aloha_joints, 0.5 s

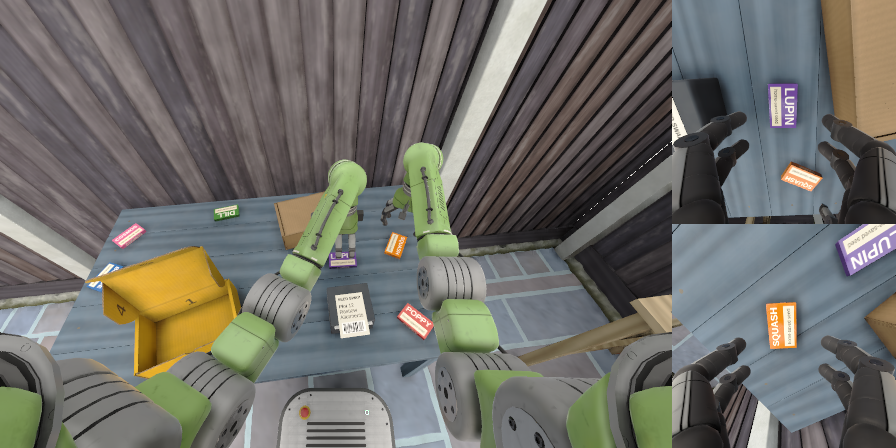R joints 2 20 51 33 47 -130 -19, 616 -214 898, 0 0 -100, 43 90 0, 84, tips 18 -50 147, 18 50 147, -18 50 147, -18 -50 147. L joints -26 17 45 46 53 -139 -99, 549 -25 898, 0 0 -100, 100 3 0, 84, tips 18 50 146, 18 -50 147, -18 -50 147, -18 50 147. Torso joints 709. Base. Head 0 52. Camera 110 -1 1549, 61 0 -79, 0 -100 0
[-0.445, 0.303, 0.786, 0.805, 0.929, -2.430, -1.732, 0.67, 0.018, 0.050, 0.146, 0.018, -0.050, 0.147, -0.018, -0.050, 0.147, -0.018, 0.050, 0.147, 0.029, 0.345, 0.888, 0.573, 0.815, -2.263, -0.338, 0.66, 0.018, -0.050, 0.147, 0.018, 0.050, 0.147, -0.018, 0.050, 0.147, -0.018, -0.050, 0.147, 0.709, 0.000, 0.000, 0.000, -0.001, 0.908]

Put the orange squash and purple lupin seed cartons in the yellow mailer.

[-0.439, 0.311, 0.661, 0.837, 0.828, -2.275, -1.823, 0.65, 0.018, 0.049, 0.146, 0.018, -0.049, 0.147, -0.018, -0.050, 0.147, -0.018, 0.049, 0.147, 0.031, 0.316, 0.801, 0.614, 0.743, -2.144, -0.422, 0.65, 0.018, -0.050, 0.147, 0.018, 0.049, 0.147, -0.018, 0.049, 0.147, -0.018, -0.049, 0.147, 0.709, 0.000, 0.000, 0.000, 0.000, 0.908]
